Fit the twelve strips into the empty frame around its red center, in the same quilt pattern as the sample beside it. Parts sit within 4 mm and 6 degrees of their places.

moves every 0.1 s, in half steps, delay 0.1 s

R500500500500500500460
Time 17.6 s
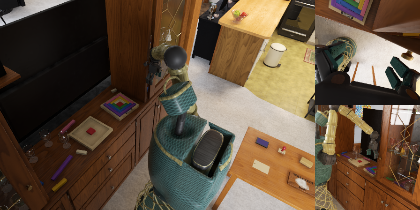C544 R515774599499600500551500586112e536656497

R496518492497498500460
R487546483494494501460
R479574475492492501460
R474590468490490503470e485504551
R471596462490488503500
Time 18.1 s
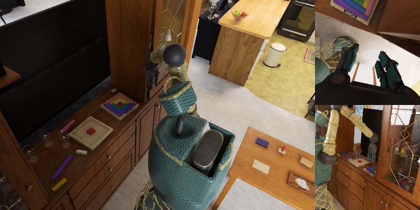C544 R512786595499600495547505588052e536656502

R467594461490488503500
R465592460489488502500
R464592458489488502500e472518571
R458590456490488503500e468524571
R453586453490488503500e464528570
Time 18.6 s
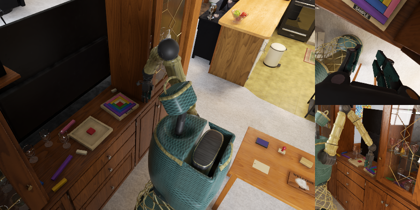C544 R503813584499599485536514592042e529660520

R447578451489488502500e458532564
R441572449489488502500e452536552
R430554446490488500500
R421532445492488497500
R417502444495488494500
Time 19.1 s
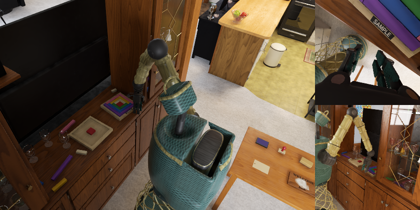C544 R486832570502597475526523594042e515669534

R415474447496490492500e451512425
R415452453499494492500
R419438458500496490500e487496426
R424430464503496490500e515486466
R429428468504496488500e532480496
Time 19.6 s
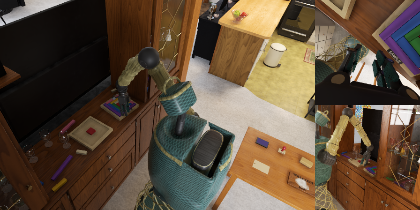C544 R463821557512596475521522595042e504672516

R432424470504496488500e528482496
R432420468505498489500e524486501
R432420465505498489500e521488505
R434422464505498489500e513492509
R434426464508498489500e503498502
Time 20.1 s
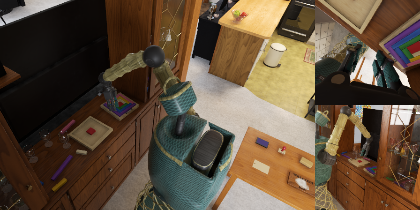C544 R444800548524595480520515597042e511667514

R434432459510498490500e496502502
R436454448512498491500e487508501
R441478445512498494500e479512505
R449512438511498498500e474518518
R456544431512498501500e469522522
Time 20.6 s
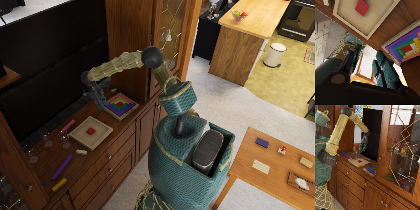C544 R427787534531595492519503598042e508669514

R466566431509496504500e466526520
R474578431507496508500e462526504
R478582432507496510500e462526504
R481582434506496512500e461528499
R480582433503498512500e460530500
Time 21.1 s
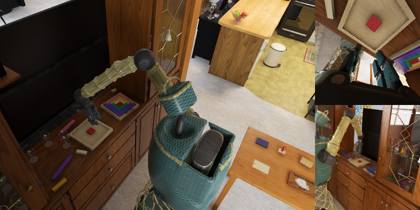C544 R419807515527596501515495599042e498676517

R475580429502498514500e459532495
R467570424501496516500e461534496
R462560417500496517500e463532490
R455546412497498520500e467530491
R446532411496498522500e469530495
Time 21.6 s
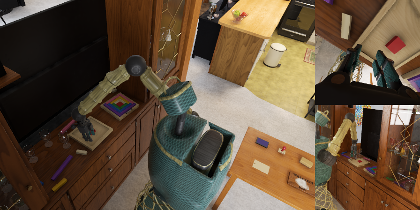C544 R410826494514599503514495599042e487685514

R449520421496498519500e472528504
R458508439494500515500e480520500
R474502464496500509500e491508496
R489498487
hold
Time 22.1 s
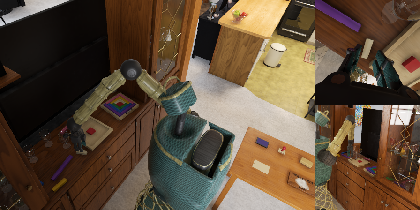C544 R399829478501600501513499599042e481691513

R502500501499500502500
hold
hold
R498512499e493510510
R498532499e482526521
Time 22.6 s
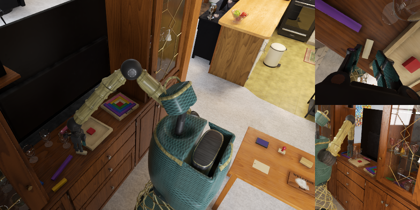C544 R399829478500600500513500599042e481691513

R497544500e476530519
R497542500e478524506
R500534497
R501524498
R500514500
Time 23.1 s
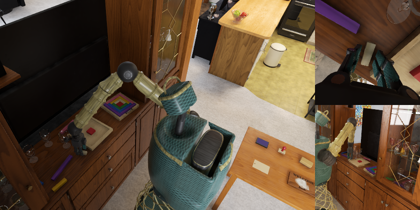C544 R398840478500600500513500599042e475697516

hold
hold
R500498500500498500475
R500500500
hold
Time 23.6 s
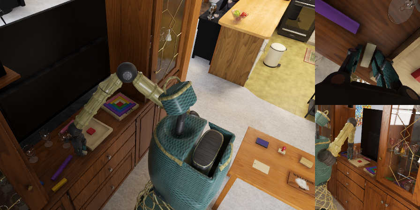C544 R398841478500600500512500599030e474698516

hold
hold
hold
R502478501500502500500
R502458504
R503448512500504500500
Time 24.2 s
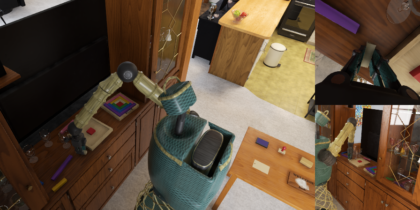C544 R398838478500600500513500599023e475697516

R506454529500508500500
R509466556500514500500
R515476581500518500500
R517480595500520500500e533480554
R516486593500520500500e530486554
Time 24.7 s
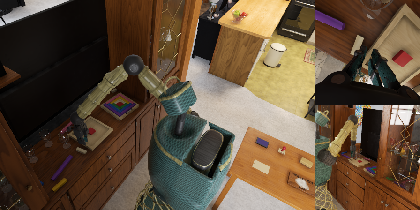C544 R401828492500600500525500597017e483690522

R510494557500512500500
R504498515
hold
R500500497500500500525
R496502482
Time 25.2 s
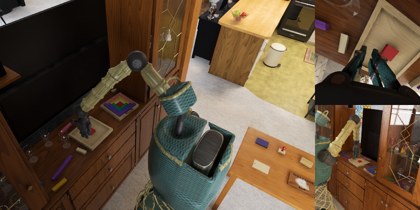C544 R403826502499600500532500595017e488688530

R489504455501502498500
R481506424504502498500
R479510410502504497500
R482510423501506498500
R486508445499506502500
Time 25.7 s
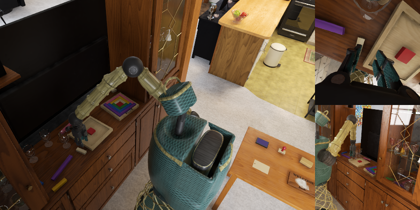C544 R399828486502600501534499594042e483690518

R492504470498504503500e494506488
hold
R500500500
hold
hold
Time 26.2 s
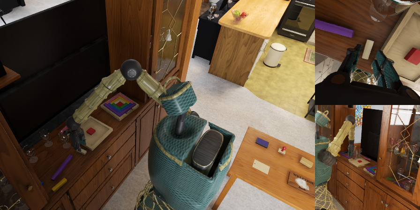C544 R397829480500600500537500593042e481691513

R500516500
R500536500e480522510
R500546500e475530524
R499544502e477528518
R500534500e484520505
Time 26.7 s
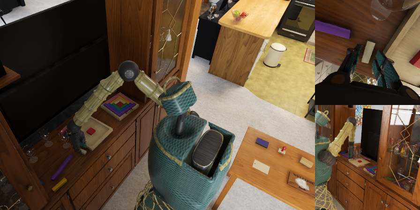C544 R397837480500600500537500593042e477695516

R501524498
R500512500
hold
R500500500500500500475
hold
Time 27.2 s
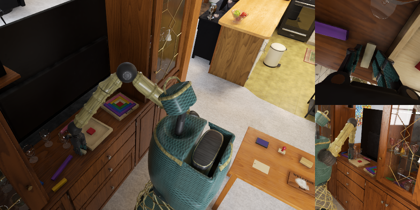C544 R397841480500600500537500593042e474699516

hold
hold
hold
hold
hold
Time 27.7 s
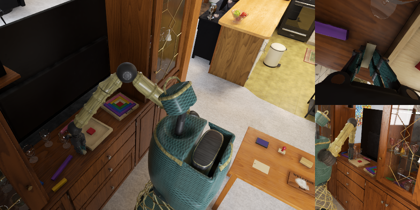C544 R397841480500600500537500593023e474699516

hold
R502478501499500502500
R502456504
R503446512
R505450526500504500500
R511460553500506500500
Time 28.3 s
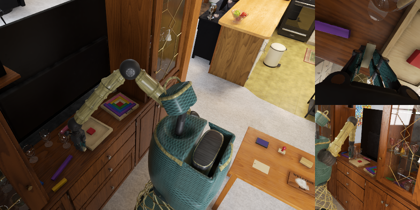C544 R398832482499600500537501593023e478694518

R516472576501508498500
R520478591501508498500e531484560
R521484597500508500500
R521490597500508500500
R522492595501508498500
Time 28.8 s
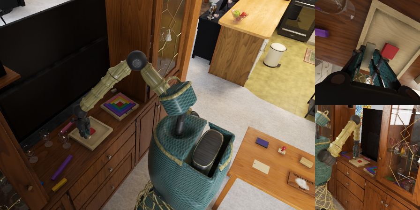C544 R403826505499600499544501590023e487688531

R520492594501508498500
R518490590500508500500
R517498572500508500500e522498541
R512510551503506500500e510504530
R504524528e495510514
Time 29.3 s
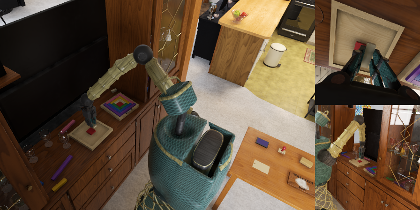C544 R408825528499600499551501586023e495686545

R502534511e484514501
R500524503500500500500e488510496
Re497502498
hold
hold
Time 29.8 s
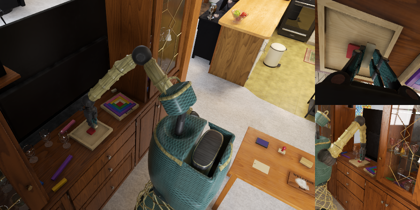C544 R408830531500600500551500586023e493689547

hold
hold
R500500497
hold
hold
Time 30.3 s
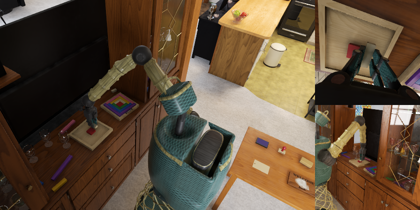C544 R408830530500600500551500586023e493689547

hold
R500508500
R502516501500502500500
R500518500
R498514499
